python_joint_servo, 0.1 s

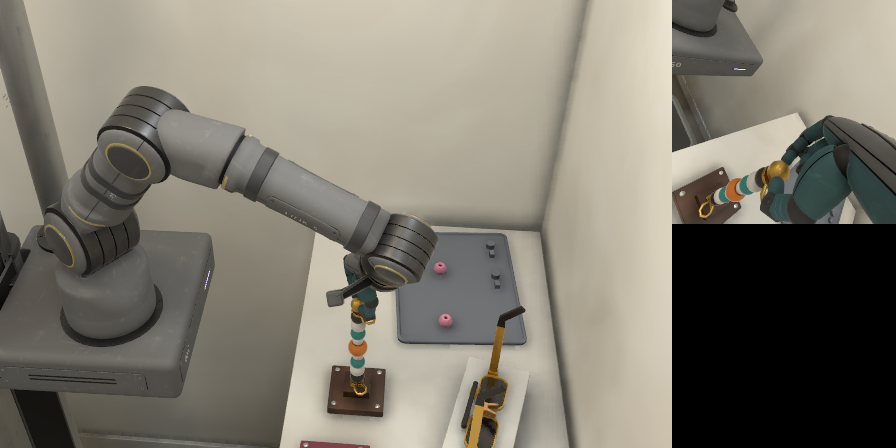R joints 38 28 24 86 18 90 -130, 429 -63 1001, 0 -1 -100, -35 93 -1, 8, tips 14 24 91, 15 52 91, 6 37 56. Torso joints 541. Base. Camera 455 -868 1824, -6 76 -65, 100 7 0
arm.servo_j([0.671, 0.496, 0.414, 1.509, 0.311, 1.569, -2.261])
arm.gripper.move(0.008)
arm.move_thumb(0.014, 0.024, 0.091)
arm.move_index(0.015, 0.052, 0.091)
arm.move_middle(0.006, 0.037, 0.056)
torso.move(0.541)
base.move(0.000, 0.000, 0.000)

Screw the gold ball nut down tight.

arm.servo_j([0.755, 0.281, 0.351, 1.799, 0.582, 1.232, -1.941])
arm.gripper.move(0.000)
arm.move_thumb(0.015, 0.033, 0.087)
arm.move_index(0.016, 0.043, 0.088)
arm.move_middle(0.006, 0.037, 0.054)
